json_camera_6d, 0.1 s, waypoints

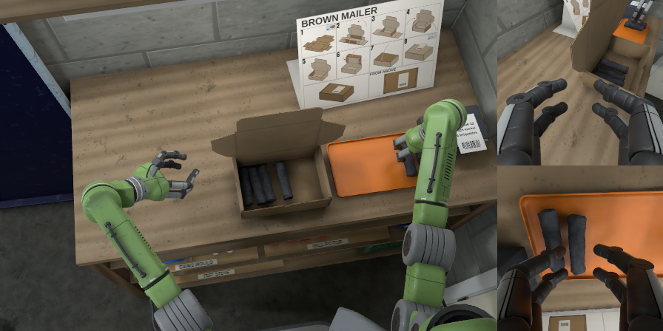R 456 -39 1430, -1 29 96, -99 14 -5, 35, tips 18 -26 146, 18 26 147, -18 26 147, -18 -26 147. L -159 11 1285, 63 -27 72, 63 72 -29, 35, tips 18 25 147, 18 -25 147, -18 -25 147, -18 26 146. Base. Camera 2204, -1 -37 -93
{"right": {"position": [0.456, -0.039, 1.430], "rotation": [0.152, 0.947, -0.284, -0.988, 0.142, -0.055], "gripper": 0.035, "thumb": [0.018, -0.026, 0.146], "index": [0.018, 0.026, 0.147], "middle": [-0.018, 0.026, 0.147], "ring": [-0.018, -0.026, 0.147]}, "left": {"position": [-0.159, 0.011, 1.285], "rotation": [0.442, -0.642, -0.627, 0.634, 0.718, -0.287], "gripper": 0.035, "thumb": [0.018, 0.025, 0.147], "index": [0.018, -0.025, 0.147], "middle": [-0.018, -0.025, 0.147], "ring": [-0.018, 0.026, 0.146]}, "base": [0.000, 0.000, 0.000]}

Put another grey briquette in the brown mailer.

{"right": {"position": [0.456, -0.037, 1.436], "rotation": [0.167, 0.944, -0.285, -0.986, 0.158, -0.055], "gripper": 0.035, "thumb": [0.018, -0.026, 0.146], "index": [0.018, 0.026, 0.147], "middle": [-0.018, 0.026, 0.147], "ring": [-0.018, -0.026, 0.147]}, "left": {"position": [-0.159, 0.011, 1.285], "rotation": [0.446, -0.637, -0.629, 0.627, 0.724, -0.288], "gripper": 0.034, "thumb": [0.018, 0.025, 0.147], "index": [0.018, -0.026, 0.147], "middle": [-0.018, -0.026, 0.146], "ring": [-0.018, 0.026, 0.146]}, "base": [0.000, -0.001, 0.000]}
